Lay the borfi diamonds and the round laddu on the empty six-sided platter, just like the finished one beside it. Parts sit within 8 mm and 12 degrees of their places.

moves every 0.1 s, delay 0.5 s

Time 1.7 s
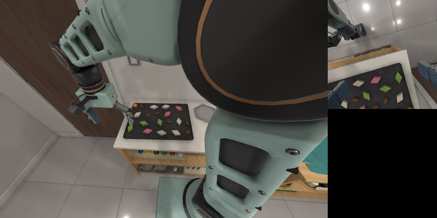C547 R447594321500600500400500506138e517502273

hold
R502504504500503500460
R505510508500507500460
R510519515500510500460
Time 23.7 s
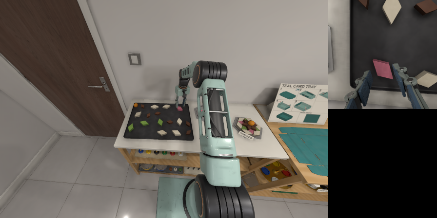C547 R534660416500600500405500470047e539548338

R500510504
R500513504
R500512502
R500510500
R500507500500500500493
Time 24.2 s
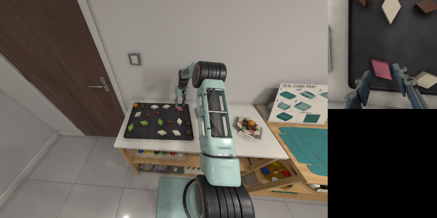C547 R534661416500600500405500470047e539549338

R500504501
hold
hold
R500500500500500500492
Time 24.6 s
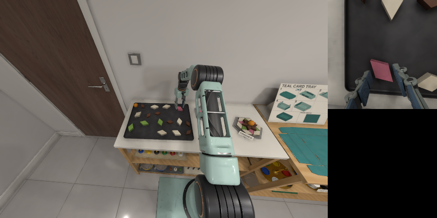C547 R534666417500600500405500470047e539553340

hold
hold
hold
hold
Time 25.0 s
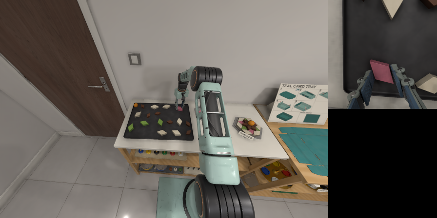C547 R534668417500600500405500470040e539554341

hold
R500495500
R501488499
R506478498500502500500
R514472496500504500500
R528475491500505500500
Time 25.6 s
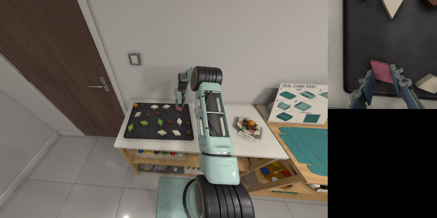C547 R534667417500600500405500470034e539554341

R540482487500505500500
R547490485500505501500
R549496485499506500500
R550499484499506500500
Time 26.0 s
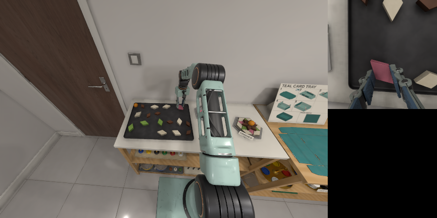C547 R535661416500600500404500472034e539551339

R550500484500506500500
R550500484500506500500
R549500485499505499500
R548502485499505499500
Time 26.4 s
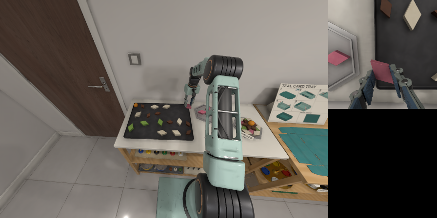C547 R553654411499600500402500479034e547543334

R545504486500506500500
R538507488500506500500
R529509491500506500500
R517510494500505499500
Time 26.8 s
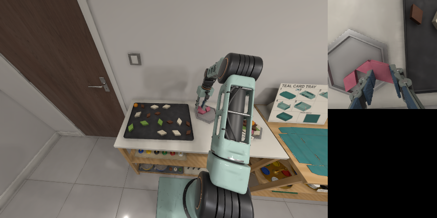C547 R574654404500600500401500488034e557540331

R509510497500504499500
R503506499
hold
hold
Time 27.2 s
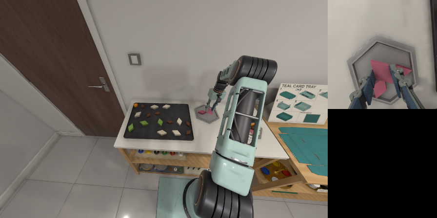C547 R592656399500600500400500496034e565541328

hold
hold
R500503500500499500500
R500507500
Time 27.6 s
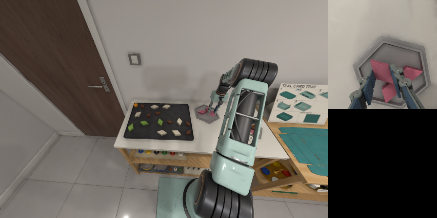C547 R596660397500600500400500501034e568543329

R500511501
R500512501
R500512500
R500510500
R500507500
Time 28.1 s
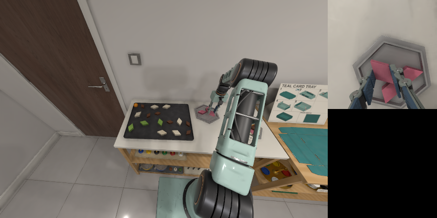C547 R596660398500600500400500500034e568543329

R500505500
hold
hold
hold
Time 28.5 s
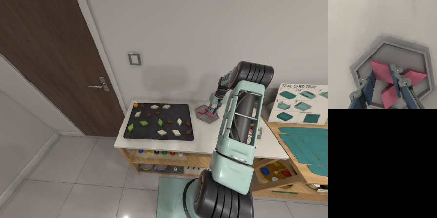C547 R596665398500600500400500500034e569546330

R500500500500500501505
hold
hold
hold
R500497500
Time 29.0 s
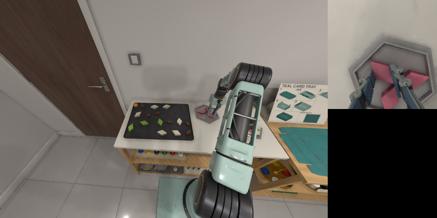C547 R596667398500600500400500500034e569547331

R500491500
R494484497500498500500
R485478491500494500500
R473479484500492500508
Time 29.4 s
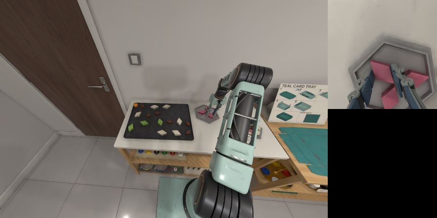C547 R596667398499600500400499500039e569548331

R462485478500492500500
R455492475500492500500e483471483
R453496473500491500500
R454499472499491500500
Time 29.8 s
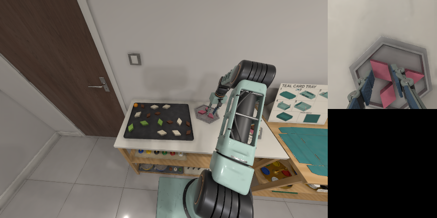C547 R594662397499600500400499498039e568545329

R452500472499491500500
R451500473499492501500
R453500473499492501500
R454500473499491500500
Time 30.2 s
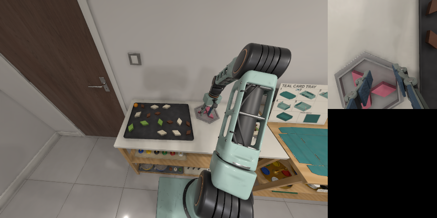C547 R580657389500600501401500487047e562532322

R453500473500491500500
R453500473500492501500
R454501473499492501500
R459503476499491500500
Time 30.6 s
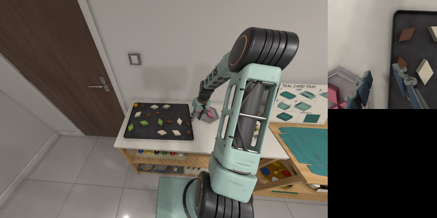C547 R557656375500600501404500473047e553523316

R465505480499491500500
R475507486499492501500
R485509491500494501500
R493507496500496501500
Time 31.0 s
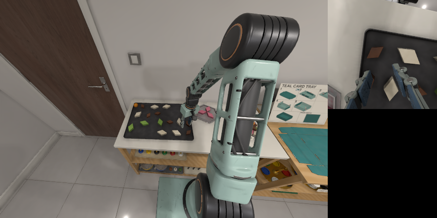C547 R537657363500600501408500460047e543517311

hold
hold
hold
hold
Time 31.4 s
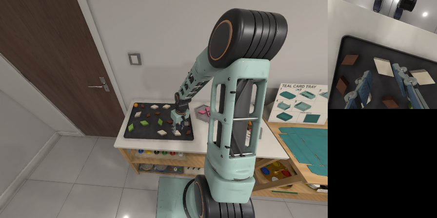C547 R523659356500600500414500449047e536515310

R500503502
R501505504
R501507505
R501509504
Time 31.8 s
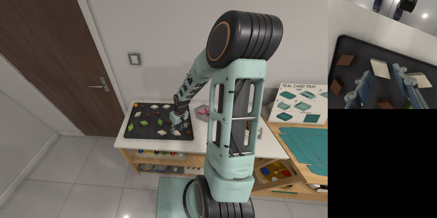C547 R522660355499600500415500447047e536516310

R500511502
R500511501
R500509500
R500506500500500500493
R500503500
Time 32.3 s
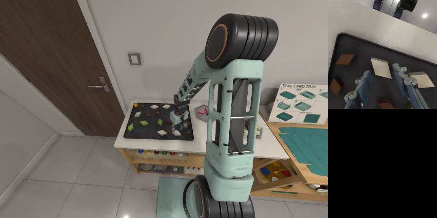C547 R523662356499600500415499447047e536517312

R500502500
hold
hold
R500500499500500500492
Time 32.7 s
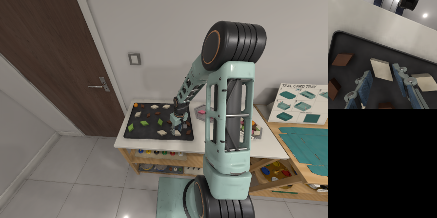C547 R523666357499600500415499447047e535520316

hold
R500500500
hold
hold
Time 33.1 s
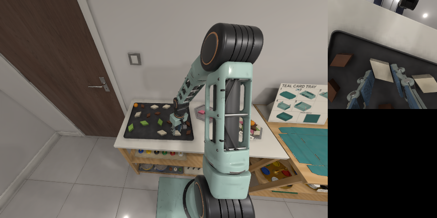C547 R523668357499600500415499447040e535521317

hold
R500493500
R501486501
R505477505500498499500
R512472512500496500500
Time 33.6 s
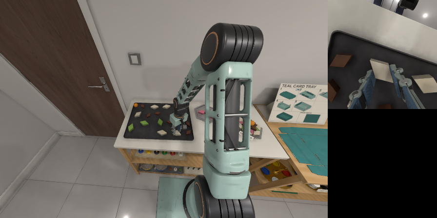C547 R523668357499600500415499447034e535521317

R524476524500494500500
R534484533500493500500
R538492538500493500500
R539497538500493500500
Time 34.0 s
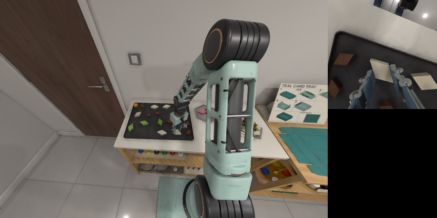C547 R523664357500600500415500447034e536519315

R539500538500493500500
R539501538500494499500
R540500539500494499500
R540500539501493500500
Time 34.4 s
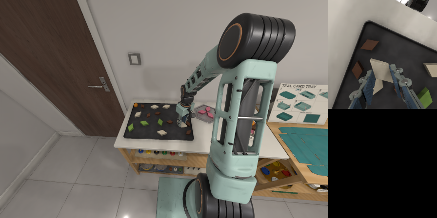C547 R534654368500600500421500439034e542517312

R539500538501493500500
R539500538501493499500
R539500539501493499500
R539501539501494499500
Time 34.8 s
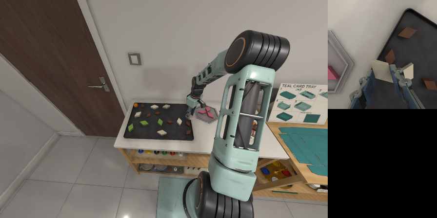C547 R549654383500600499426499433034e552525319

R539502539501494499500
R536503537501493500500
R531506532501493500500
R525509525501494499500
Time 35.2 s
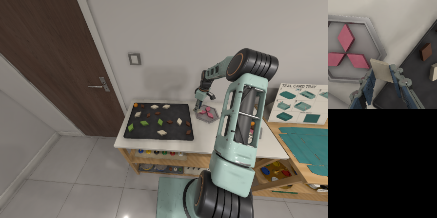C547 R568654401500600499435499424034e562537327

R515510516501494499500
R507509509501495499500
R503505504
hold
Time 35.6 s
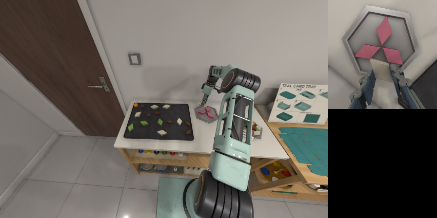C547 R585655417499600499443499418034e568555335

hold
hold
hold
R501503500501499500500
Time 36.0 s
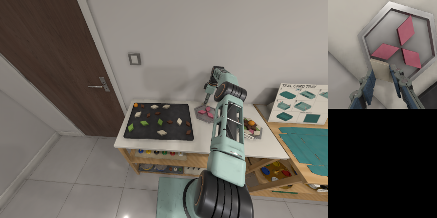C547 R590660423500600499450499414034e568572340

R501507500
R501510500500499500500
R500512500
R499512500
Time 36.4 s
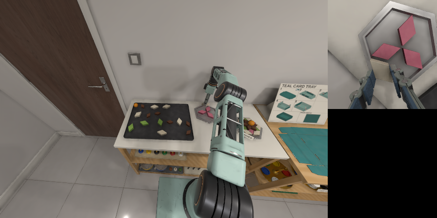C547 R590659423500600499449500414034e568572340

R500511500
R500508500
R500505501
R500502500
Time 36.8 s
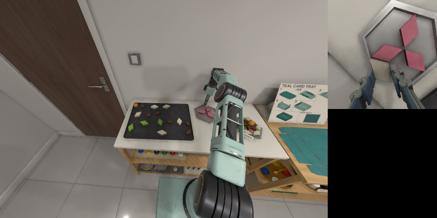C547 R591663423500600500451500413034e569573340

hold
hold
R500500500500500500505
hold
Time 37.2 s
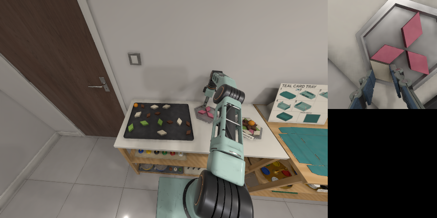C547 R591667423500600500451500413034e569576341

hold
hold
R500497500
R499491500
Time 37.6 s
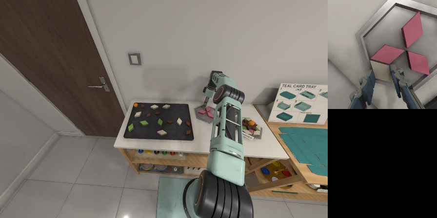C547 R591667423500600500451500413034e569576341

R493483500
R482478500
R468479500500499500508
R455485499
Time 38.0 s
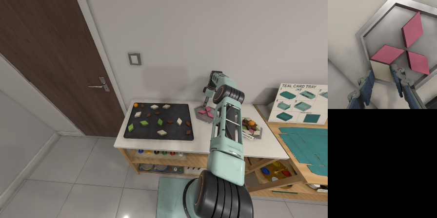C547 R591667423500600500451500413039e569576341

R448492499
R445497499
R445500499
R444500499500499501500
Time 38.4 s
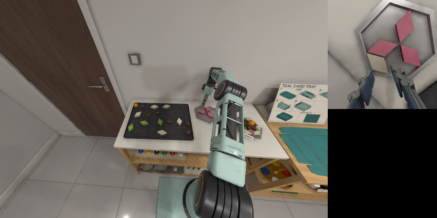C547 R585660423500600500451500413039e567570340

R444499500
R445500499
R444500500
R445500500500499500500
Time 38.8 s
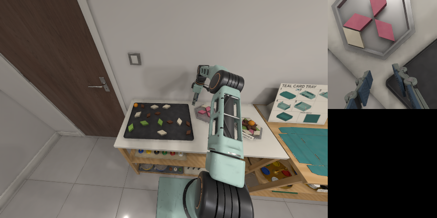C547 R563657423500600500451500413047e559559340

R444500499
R444500499
R444500499
R445500500500499501500
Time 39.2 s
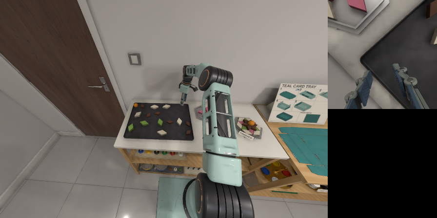C547 R539657422500600500452500412047e547555341

R446501499
R447502499
R451503499501499500500
R459505500
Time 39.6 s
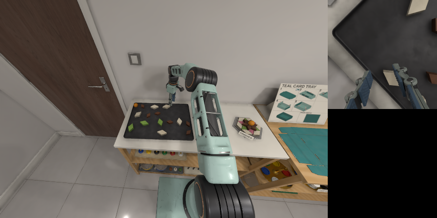C547 R517657422500600500453500412047e535556342

R471507500
R483509500
R492507500
hold
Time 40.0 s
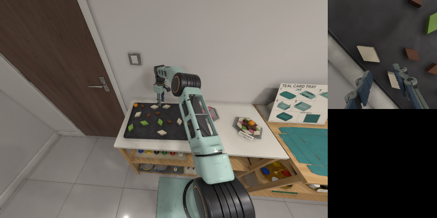C547 R491657422500600500454500411047e522562343

hold
hold
hold
R500505500
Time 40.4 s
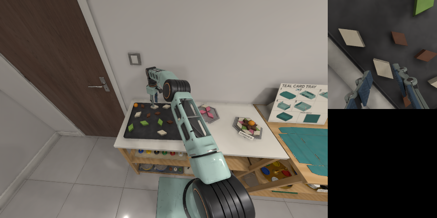C547 R480660421500600500454500411047e513568343

R500510500499499500500
R500513500
R500512500500500500500
R500510499
R500507500500500500493
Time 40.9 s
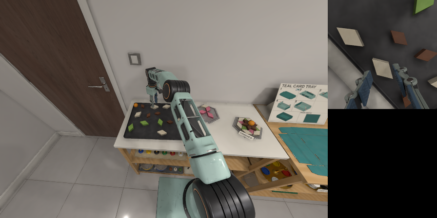C547 R480660421500600500454500411047e513569343

R500505500
hold
hold
hold
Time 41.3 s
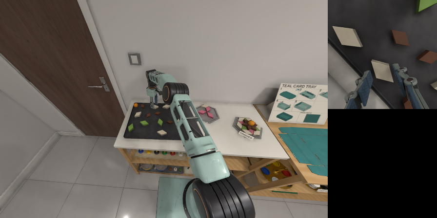C547 R480665421500600499455499411047e512572343

R500500500500500500492
hold
hold
hold
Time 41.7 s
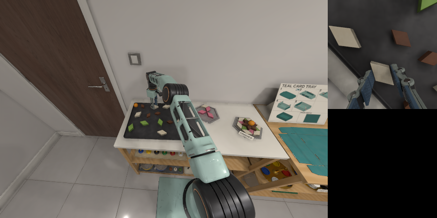C547 R480667421500600500455500411040e512574344

hold
hold
R500494500
R501487500500501500500
R507478499500505500500
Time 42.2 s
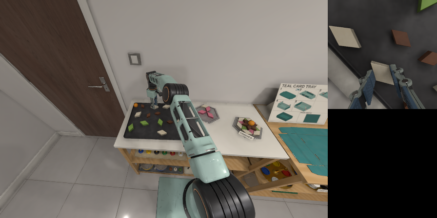C547 R480667421500600500455500411035e512573343

R515473497500509500500
R529475493500512500500
R542482489500514500500e531460493
R549490487500514500500e534463492
R550495487500514501500e530470491
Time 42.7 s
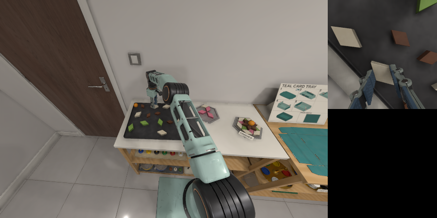C547 R480666421500600500455500411034e513572343

R550499488500514500500e526476491
R551499487499514500500
R550499487499514500500
R551500487499514500500
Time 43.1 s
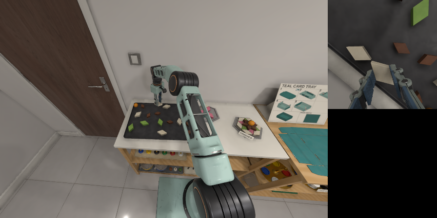C547 R492655418500600500440500420034e521557341

R550500488500514500500
R550500488500514500500
R549500487499514499500
R550500487499514499500
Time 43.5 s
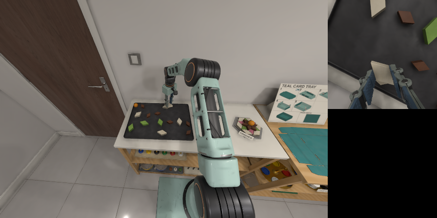C547 R513654413500600500425500434034e533545337

R549499487500514500500
R550500487500514500500
R549502488500514500500
R547504489499514499500
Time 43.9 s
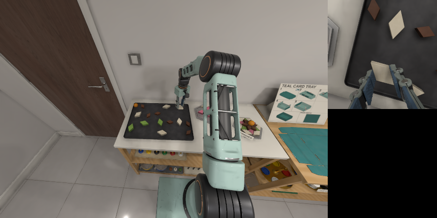C547 R535654408499600501412500452034e544539332

R539506490499514499500
R530509492500514500500
R519511495500512500500
R510510498500509499500
